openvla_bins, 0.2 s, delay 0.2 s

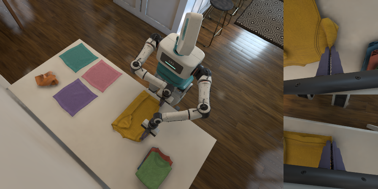R 163 85 1467, -14 48 87, 78 59 -21, 3. L 5 332 1313, -40 67 62, 77 61 -17, 4. Base. Camera 2128, 9 -47 -88

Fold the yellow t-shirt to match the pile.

128 128 127 127 129 127 5 128 127 127 128 129 128 6 128 128 128
